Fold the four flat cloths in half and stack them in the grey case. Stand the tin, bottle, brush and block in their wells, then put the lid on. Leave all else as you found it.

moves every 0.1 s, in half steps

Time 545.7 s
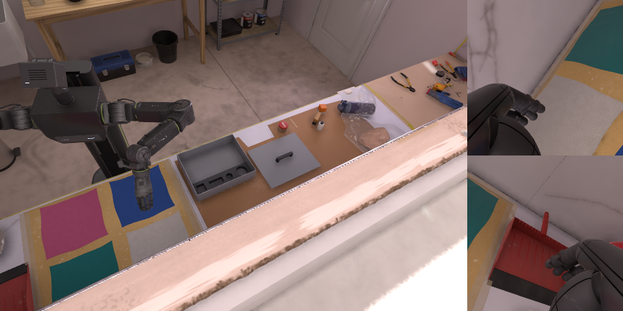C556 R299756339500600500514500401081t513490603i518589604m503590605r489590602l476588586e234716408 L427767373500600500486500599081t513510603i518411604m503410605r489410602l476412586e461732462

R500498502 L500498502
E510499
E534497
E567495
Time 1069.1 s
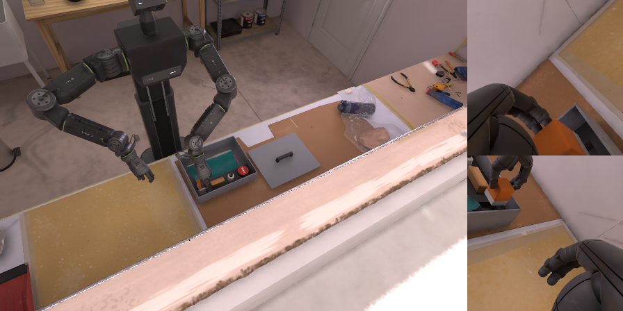C556 R423772403500600500578500438054t512506605i520573606m506572606r491533555l482533550e337702436 L484786403502600495453505588033t512484605i519439606m505439605r491464547l482465542e509717489

L502532501
L501532503
L501528503
L501522503
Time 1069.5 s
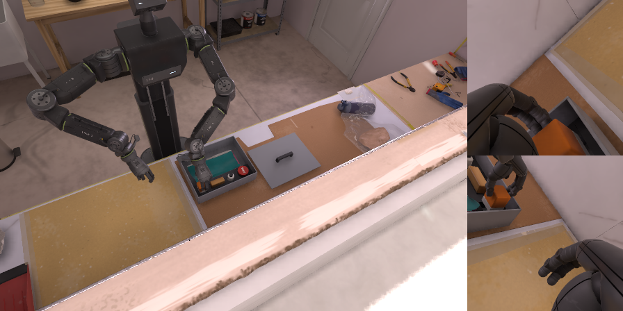C556 R424772403500600500578500438054t512506605i520573606m506572606r491533555l482533550e337702436 L484792403501600495453505588033t512484605i519439606m505439605r491464547l482465542e507721489

L501514503
hold
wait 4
L502500504500498500500
hold
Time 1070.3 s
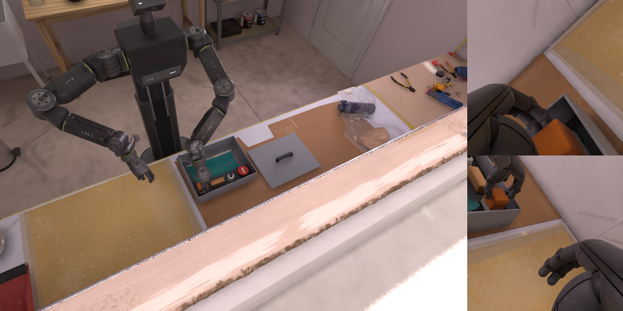C556 R423772403500600500578500438054t512506605i520573606m506572606r491533555l482533550e337702436 L485793403501600495453505588033t512484605i519439606m505439605r491464547l482465542e506722489

L502502504e495498497
L500504504e493498496
L501504503
L501506503
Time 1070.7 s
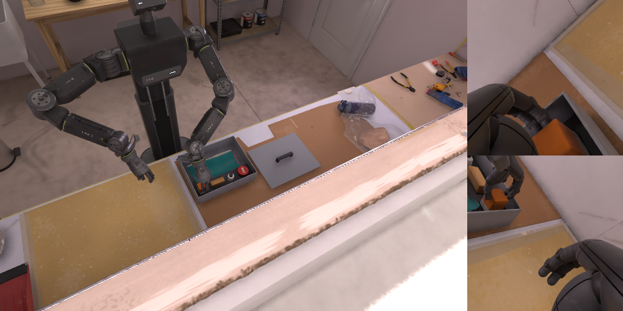C556 R423772403500600500578500438054t512506605i520573606m506572606r491533555l482533550e337701436 L485794403501600495452505588033t512484605i519439606m505439605r491464547l482465542e506722489

L501506503
L500504504
hold
hold
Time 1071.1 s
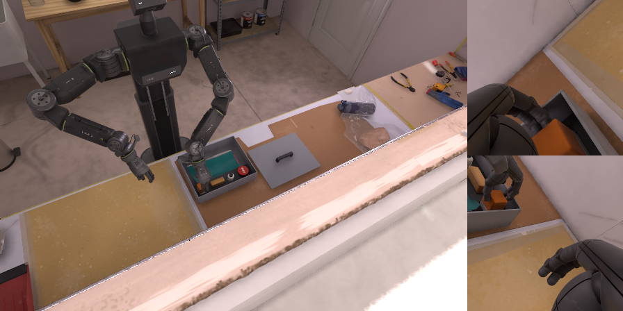C556 R423772403500600500578500438054t512506605i520573606m506572606r491533555l482533550e337701436 L485795403501600495452505588033t512484605i519439606m505439605r491464547l482465542e505723489

hold
hold
hold
L502498504
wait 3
L501502503
L501504503
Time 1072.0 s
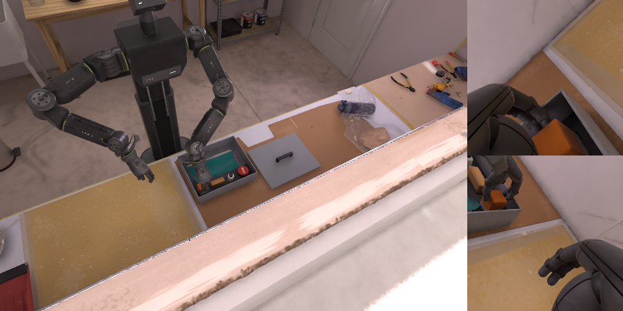C556 R423772403500600500578500438054t512506605i520573606m506572606r491533555l482533550e337701436 L485795403501600495452505588033t512484605i519439606m505439605r491464547l482465542e506723489

L500508504
L500510504
L500512504
L501512503498502499500
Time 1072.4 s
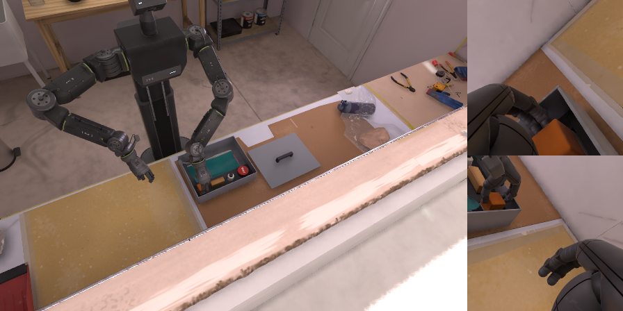C556 R423772403500600500578500438054t512506605i520573606m506572606r491533555l482533550e337701436 L485797403501600495452505588033t512484605i519439606m505439605r491464547l482465542e505724489

L501512503
L501510503
hold
hold
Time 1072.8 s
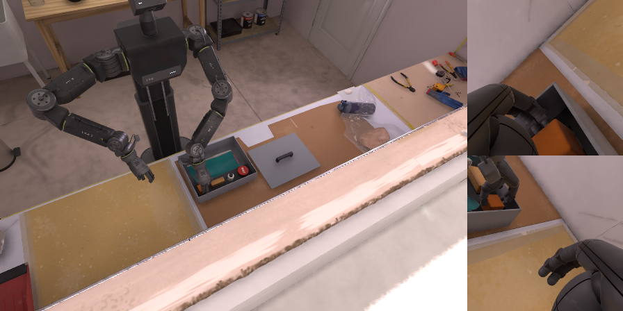C556 R423772403500600500578500438054t512506605i520573606m506572606r491533555l482533550e337701436 L485799403502600494453506588033t512484605i519439606m505439605r491464547l482465542e504725489

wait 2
L500498504500498500500t500490498i500505499m500504499
L500498504503498499500t499500500i500501500m500501500
Lt500501500i500499500m500499500
L500498504t500501500i500498500m500498500
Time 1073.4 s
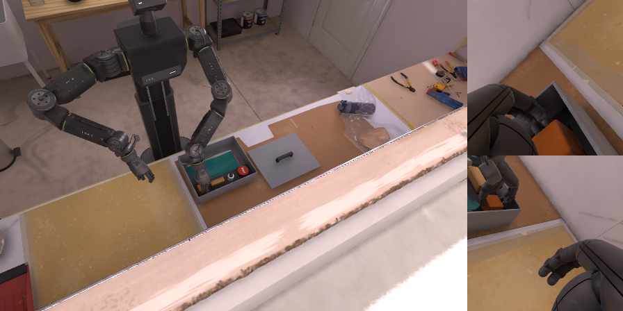C556 R423772403500600500578500438054t512506605i520573606m506572606r491533555l482533550e337701436 L485799404502600495452505588036t512486605i520438606m505438605r491464547l482465542e504725489

Lt501501500i500497500m500498500
L500496504t500502500i500497500m500497500
Lt500503500i500497500
hold
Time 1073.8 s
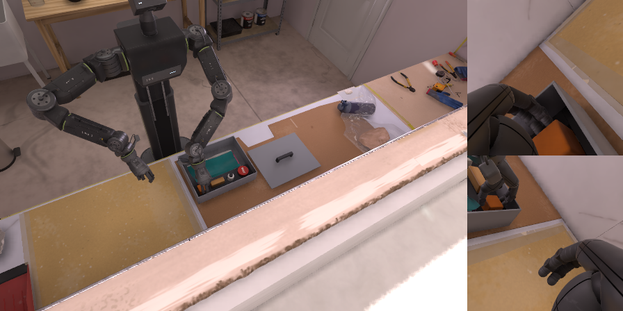C556 R423772403500600500578500438054t512506605i520573606m506572606r491533555l482533550e337701436 L484799404502600496452505588043t512489605i520434606m505434605r491464547l482465542e504725489

hold
Lm500499500
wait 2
L501490503
L501480503
L501468503
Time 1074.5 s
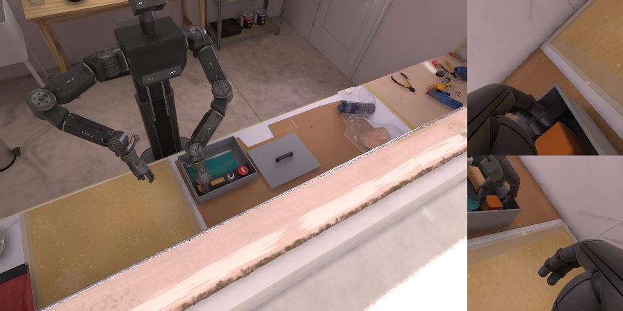C556 R423772403500600500578500438054t512506605i520573606m506572606r491533555l482533550e337701436 L484797404502600495452505588044t512490605i520434606m505434605r491464547l482465542e504724489

L500458504t500499500r500501502l500501502
L503448507r500501503e519468500
L505438510t501499500r501503504l501502505e525460501
L514432515r500501505l500500503e534456509
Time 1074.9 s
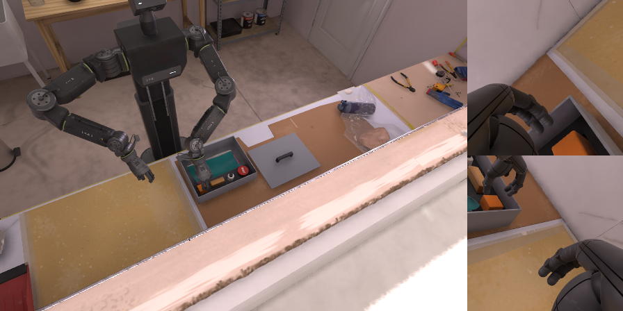C556 R423772403500600500578500438054t512506605i520573606m506572606r491533555l482533550e337702436 L485790404502600495452505588043t512489605i520434606m505434605r492466550l482466545e508720489

L523432521l500500502e540458515
L537444527t500499500r500499503l500500501e547464523
L552456534500500500500r500500502l500500501e551472531
L568468539l500500501e559474542
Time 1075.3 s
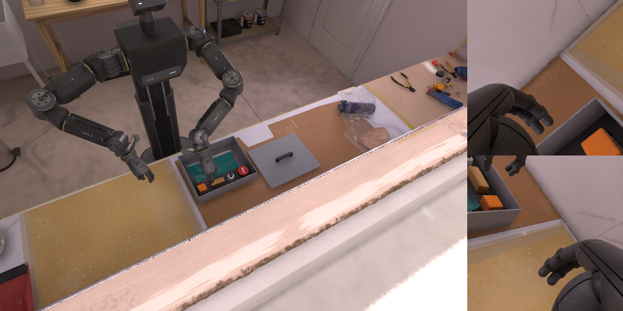C556 R423772403500600500578500438054t512506605i520573606m506572606r491533555l482533550e337702436 L491780408502600495452505588042t513488605i520434606m505434605r492466555l481466548e516713493

L581474544498502499500r500500501l500500501e563476550
L591478550
L599482553l501500501
L602484555500502500500
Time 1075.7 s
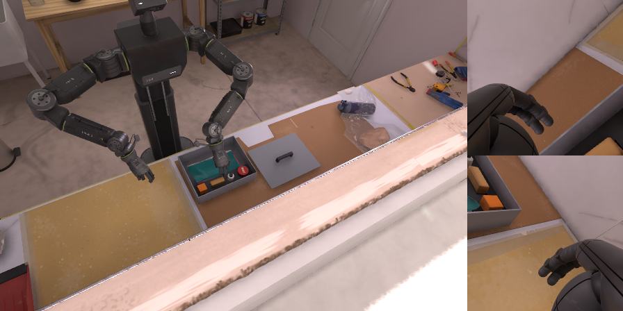C556 R424772403500600500578500438054t512506605i520573606m506572606r491533555l482533550e337702436 L504777415503600494453507588042t513488605i520434606m505434605r492466555l482467549e527710502

L602488555e556482569
L601492554498502499500
L599494553l500501501
L597498552
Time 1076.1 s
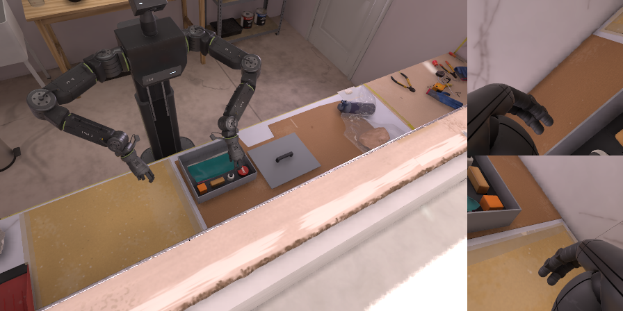C556 R424772403500600500578500438054t512506605i520573606m506572606r491533555l482533550e337702436 L523775424503600493454507589042t513488605i520434606m505434605r492466555l482467550e536707514

L596500551
L594500550e529492557
L594502550e524490549
L595502548500498500500
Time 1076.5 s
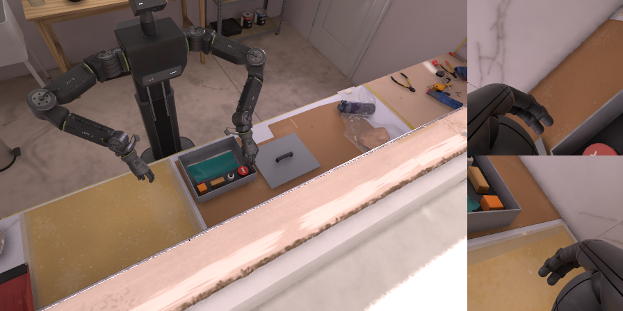C556 R424772403500600500578500438054t512506605i520573606m506572606r491533555l482533550e337702436 L539776432503600493454507589042t513488605i520434606m505434605r492466555l482467550e541706524

L597502549
L597504549
L595506548
L595508548500498500500e510496534
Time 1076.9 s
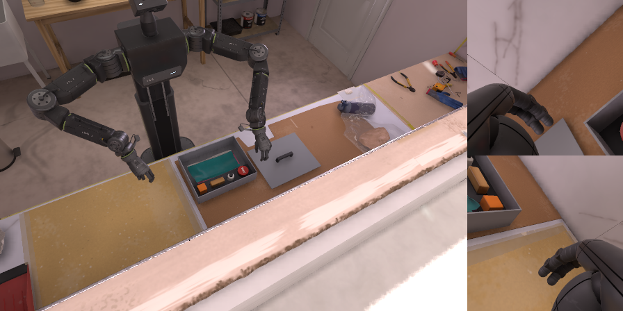C556 R424772403500600500578500438054t512506605i520573606m506572606r491533555l482533550e337702436 L554777439503600493454507588042t513488605i520434606m505434605r492466555l482467550e544706532

L592508549e507492530
L589508546
L589510546
L585510544
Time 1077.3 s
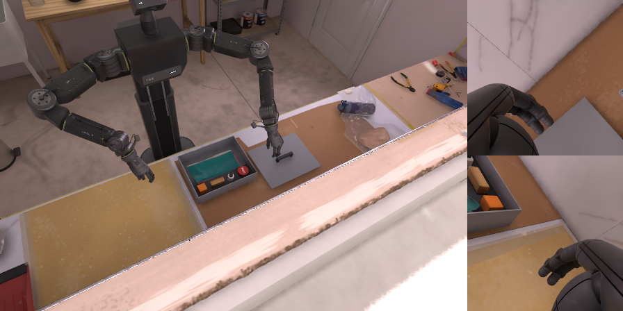C556 R424772403500600500578500438054t512506605i520573606m506572606r491533555l482533550e337701436 L569778447503600494453507588042t513488605i520434606m505434605r492466555l482467550e545705537

L583512545
L576518541
L571526538
L559534533
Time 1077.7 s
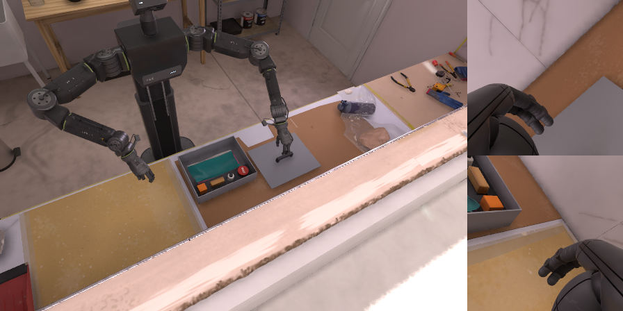C556 R424772403500600500578500438054t512506605i520573606m506572606r491533555l482533550e337701436 L581781452502600493453507588042t513488605i520434606m505434605r492466555l482467550e546707540

L552538529
L543540526
L536536522
L526530518
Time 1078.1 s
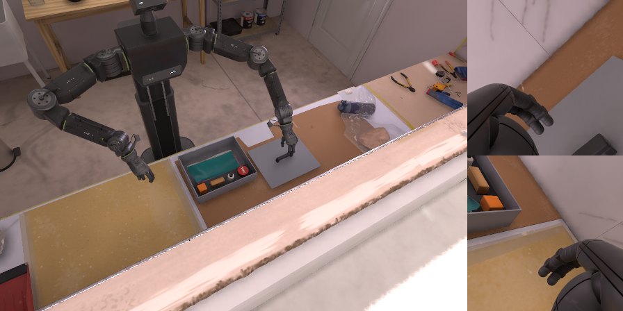C556 R424772403500600500578500438054t512506605i520573606m506572606r491533555l482533550e337701436 L590789457502600494453507588042t513488605i520434606m505434605r492466555l482467550e545713539

L520524514
hold
hold
hold
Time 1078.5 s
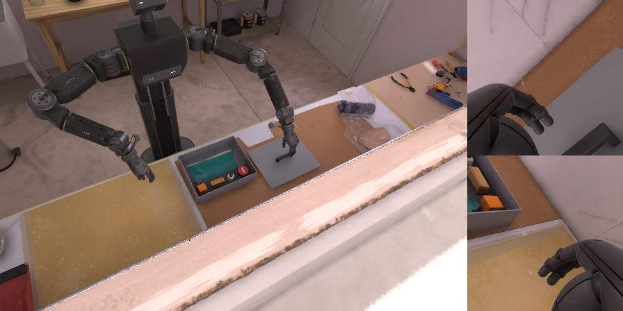C556 R424772403500600500578500438054t512506605i520573606m506572606r491533555l482533550e337701436 L592791458503600493453507588042t513488605i520434606m505434605r492466555l482467550e544716538

hold
L498498503
hold
L499502502t500499500i500501500m501501500
L498508499
L498514499t500498500m500501500
L498522496501500498500t500492499i500504499m500503499r500500499l500500499
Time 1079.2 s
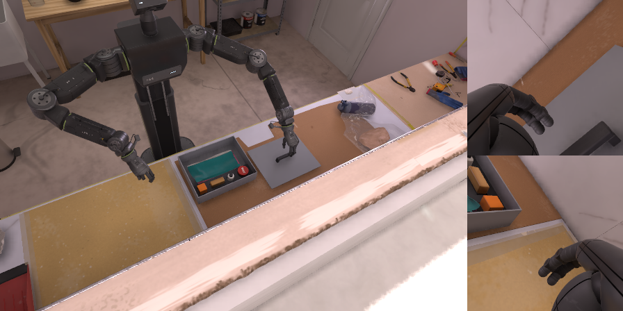C556 R424772403500600500578500438054t512506605i520573606m506572606r491533555l482533550e337701436 L592792458503600493453507588041t513487605i520434606m506434605r492466555l482467550e544717538

L497528498t500499500i500501500m500501500r500501500l501500500
L497530498t500494499i500504499m500503499r500500499
L497530501t500501500i500501500m500501500r500500501
L497532501t500496500i500502500m500501500r500499500
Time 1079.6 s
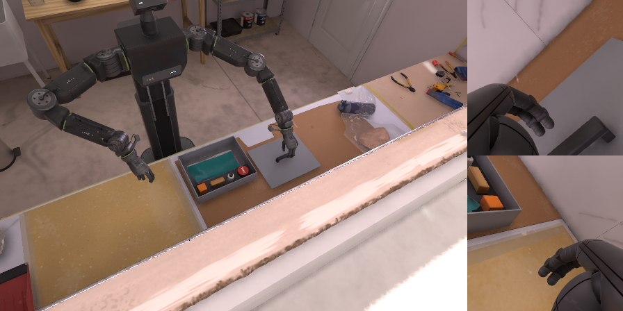C556 R424772403500600500578500438054t512506605i520573606m506572606r491533555l482533550e337701436 L592797457503600494453507588032t513482604i520438605m505437604r492466555l483467550e542721535

L498530503t500492499i500504500m500503500r500500498l500500498
L499526502t500499500i501500500m500500501r499500500l499500500
L498518503t500504500i500499500m500500501r500500501l500500501
Ll500500501
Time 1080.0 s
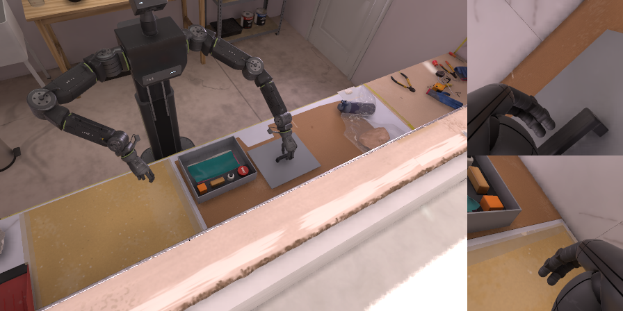C556 R424772403500600500578500438054t512506605i520573606m506572606r491533555l482533550e337701436 L592802457503600494453507588029t513480604i520439605m505438605r491466555l482467550e540725533

L496502502
hold
L497498501
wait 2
Lt500498500i500502500m500503499
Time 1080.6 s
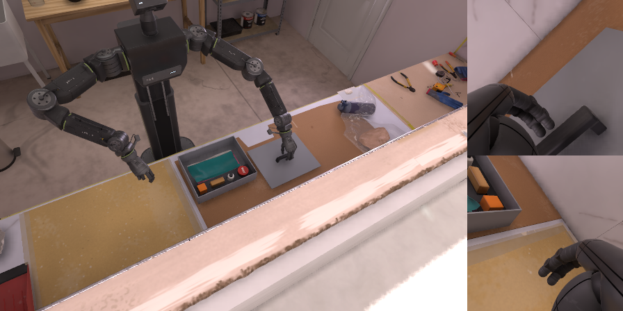C556 R424772403500600500578500438054t512506605i520573606m506572606r491533555l482533550e337701436 L592803457504600494453507588033t513483604i520438605m505438606r492466556l482467550e540725533

Lt500496500i500504500m500506499
Lt500496500i500504500m500505500
Lt500496500i500504500m500504500
Lt500497500i500504500m500504500
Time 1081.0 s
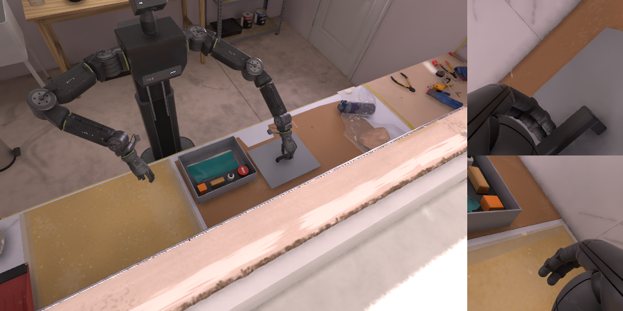C556 R424772403500600500578500438054t512506605i520573606m506572606r491533555l482533550e337701436 L592803457504600494453507588024t513479604i520443605m505444605r492466556l482467550e540725533

Lt500497500i500504500m500505500
Lt500497500i500504500m500504500
Lt500497500i500504500m500499500
Lt500497500i500505500m500499500
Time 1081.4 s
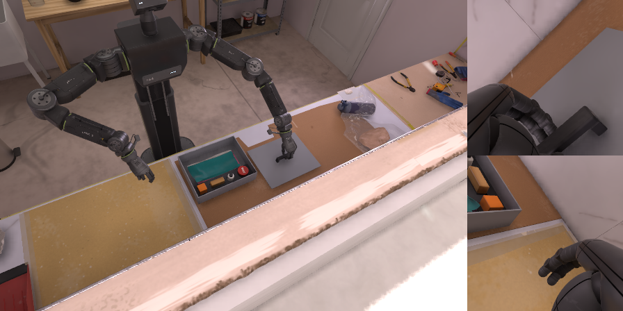C556 R424772403500600500578500438054t512506605i520573606m506572606r491533555l482533550e337701436 L592803457504600494453507588017t513476604i520447606m505446605r492466556l482467550e540725533

Lt500496499i500502499m500503499
Lt501483494i499509496m499510496r500500498l500499498
Lt503472487i498515494m499515493l501500498
Lt504469484i497517493m499516492r500500497l501500498
Lt504469485l501500498
Li497517493m499516492r500500498
Lr500500498l500500498
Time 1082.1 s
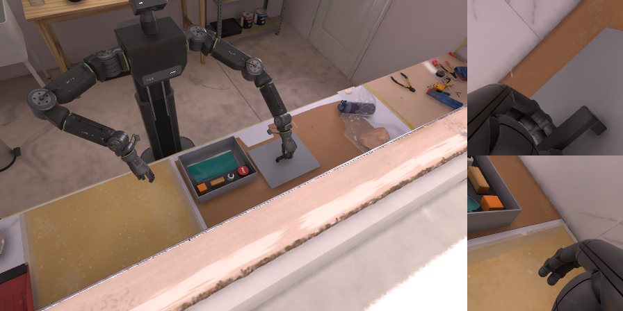C556 R424772403500600500578500438054t512506605i520573606m506572606r491533555l482533550e337701436 L592803457504600494453507588012t513473604i520449605m506448605r492466552l483467547e540725533

Lr500500498l500500498
hold
Lr500500498l500500498
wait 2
Lr500499498l500499499
hold
L493496500
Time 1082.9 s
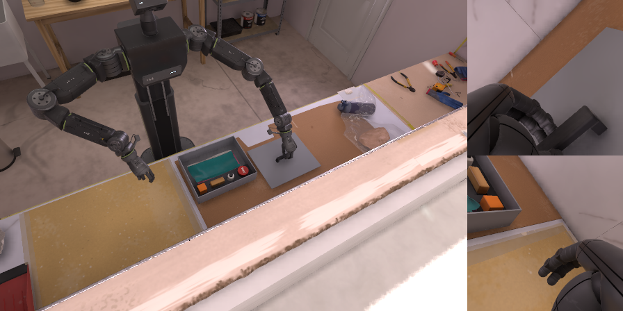C556 R424772403500600500578500438054t512506605i520573606m506572606r491533555l482533550e337701436 L592803457504600494453507588012t513473604i520449605m506448605r492465548l482466543e540725533

hold
Lr499499499l500499500
hold
hold
L497492501
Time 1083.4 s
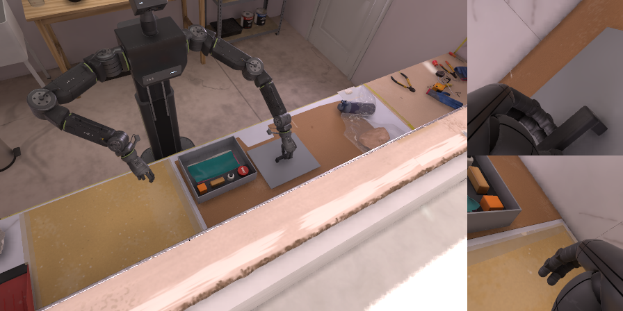C556 R424772403500600500578500438054t512506605i520573606m506572606r491533555l482533550e337701436 L591803457504600494453507588012t513473604i520449605m506448605r491465547l482465543e540725533

L497486501
L499478502
L498470503e510476503
L497464505e511468509
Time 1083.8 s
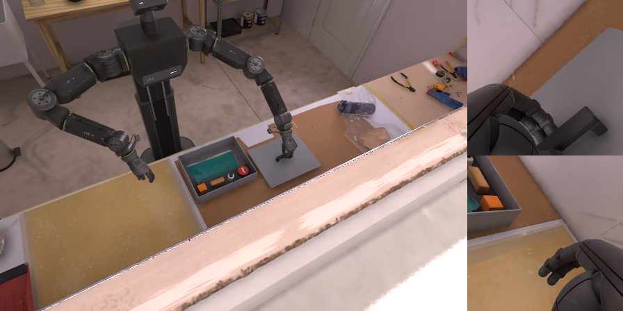C556 R424772403500600500578500438054t512506605i520573606m506572606r491533555l482533550e337701436 L592801457504600494453507588012t513473604i520449605m506449605r491465547l482465543e541723534

L496456507
L493454508
L492454509
L490456513
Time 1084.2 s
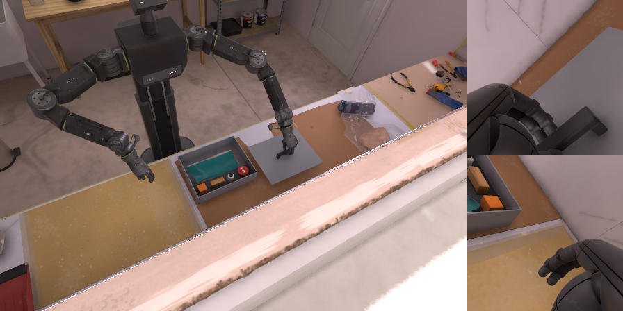C556 R424772403500600500578500438054t512506605i520573606m506572606r491533555l482533550e337701436 L591793458504600494453507588012t513473604i520449605m506449605r491465547l482465543e544717537

L489456514
L487456513
L489456514
L487458513
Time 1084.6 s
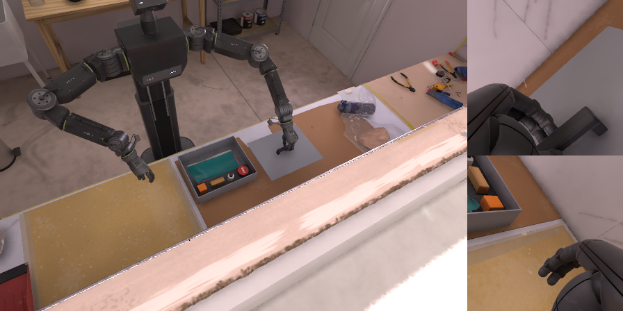C556 R424772403500600500578500438054t512506605i520573606m506572606r491533555l482533550e337701436 L590787460504600494453507588012t513473604i520449605m506449605r491465547l482465543e545711541

L487458513
L486460515
L484460516t505469484m499515493r500499500
L484462516e504476524
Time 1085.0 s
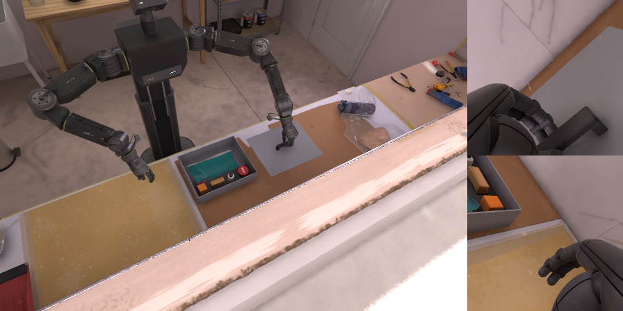C556 R424772403500600500578500438054t512506605i520573606m506572606r491533555l482533550e337701436 L588781462504600494453507588012t513473604i521449605m507448605r491464547l482465543e547707546

L484466516e504478521
L487472513e502482515
L489480510
L494486506
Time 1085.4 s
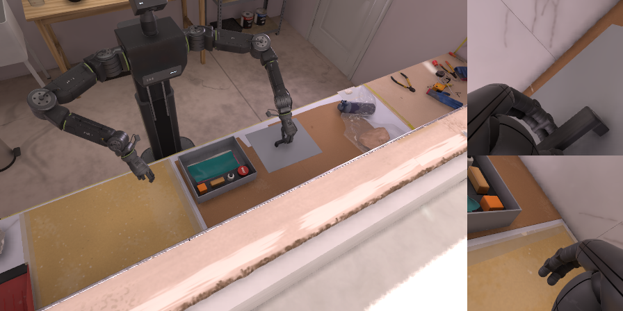C556 R424772403500600500578500438054t512506605i520573606m506572606r491533555l482533550e337702436 L586777464504600494453507588012t513473604i521449605m508448605r491464547l482465543e547704550

hold
L496494502
hold
Lt505469484m496516492
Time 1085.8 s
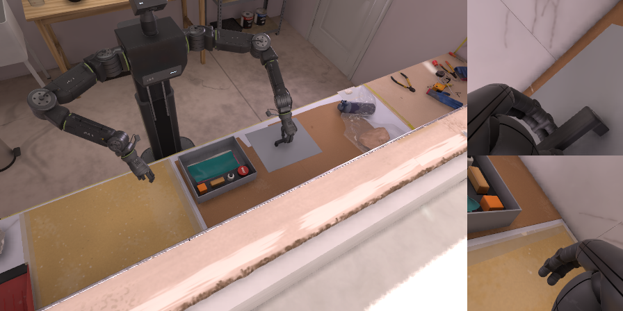C556 R424772403500600500578500438054t512506605i520573606m506572606r491533555l482533550e337702436 L586776464504600494453507588012t513473604i521449605m508448605r491464547l482465543e547704550

hold
L495496501
L488496500
L482496499
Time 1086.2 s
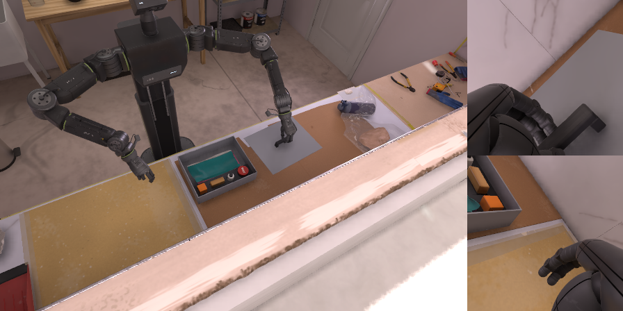C556 R424772403500600500578500438054t512506605i520573606m506572606r491533555l482533550e337702436 L586776464504600494453507588012t515473604i520449605m505449605r491464547l482465543e547704551

L474494496
L468494495
L462496493
L456496492
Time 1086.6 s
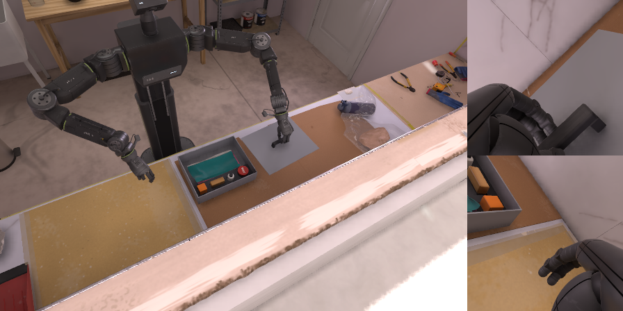C556 R424772403500600500578500438054t512506605i520573606m506572606r491533555l482533550e337702436 L581776463504600494453507588012t515473604i520449605m505449605r491464547l482465543e547703551

L450496491
L444496488499498502500
L438496486
L434496486
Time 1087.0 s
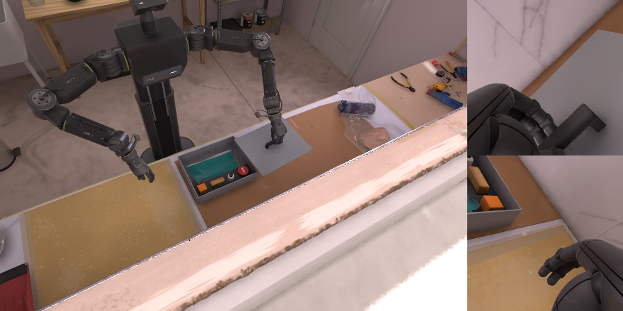C556 R424772403500600500578500438054t512506605i520573606m506572606r491533555l482533550e337702436 L573776461503600494452507588012t515473604i520449605m505449605r491464547l482465543e547703552

L434496486e500498488
L432496485500500500500
L433496483
L433498483t502469484
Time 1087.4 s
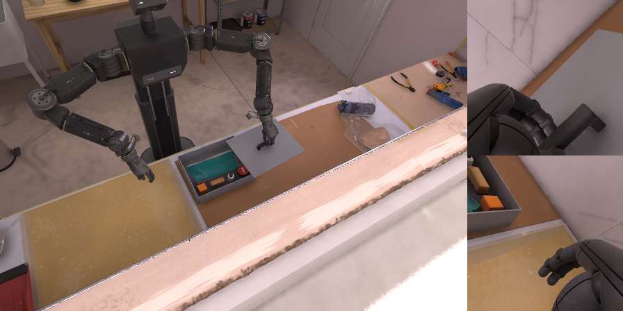C556 R424772403500600500578500438054t512506605i520573606m506572606r491533555l482533550e337701436 L561776458503600494452507587012t515473604i520449605m505449605r491464547l482465543e547703551

L434498481500498500500
L434498481
L436496482
L436496482
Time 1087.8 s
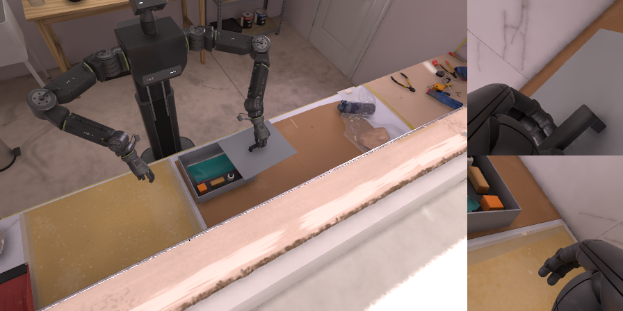C556 R424772403500600500578500438054t512506605i520573606m506572606r491533555l482533550e337701436 L551776454504600494451507587012t514473604i520449605m505449605r491464547l482465543e547705548

L436496482e496502467
L435496480502500501500e495502462
L437498481e494502459
L437498481e493506458
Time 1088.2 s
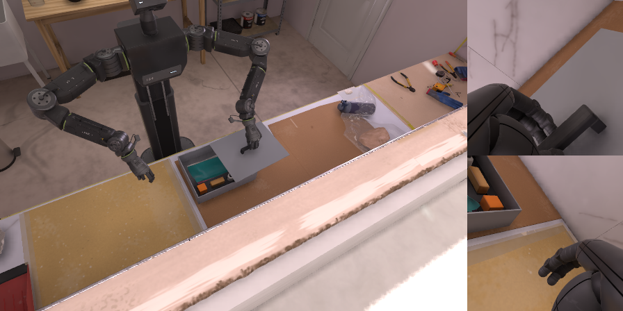C556 R424772403500600500578500438054t512506605i520573606m506572606r491533555l482533550e337701436 L542776451503600495451506587012t514473604i520449605m505449605r491464547l482465543e546705543

L437498481500500500500e493504461
L438496479
L438496479500498500500
L437496476
